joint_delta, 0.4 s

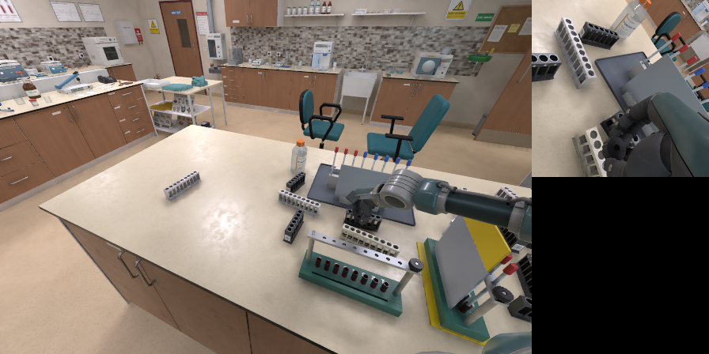R joints 58 105 -76 110 61 -44 46, 406 -537 160, -2 -7 -100, 91 -41 1, 20, tips 15 28 124, 23 63 126, 6 62 124, -10 43 56, -22 42 51. Torso joints 899. Base. Head -29 35. Camera 128 -49 657, 71 -39 -58, -48 -88 0

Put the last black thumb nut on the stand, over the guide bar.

R485520521483803593020485t502513496i499491497m500496498r500500500l500500500 B500500500 E501499
